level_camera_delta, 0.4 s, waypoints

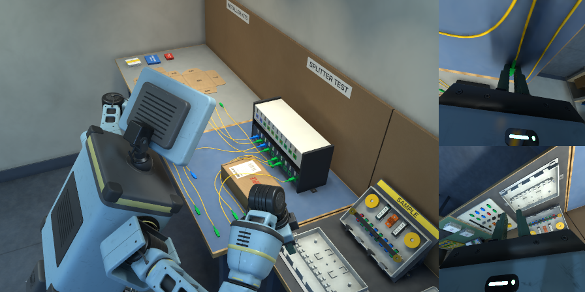R 196 878 698, 38 92 5, -11 -1 99, 19. L -213 1133 1484, -17 89 42, -93 0 -36, 11. Base. Camera 1149, 0 61 80, 100 0 0

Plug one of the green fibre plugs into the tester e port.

R500500500 L514436472500501500489 B500500500
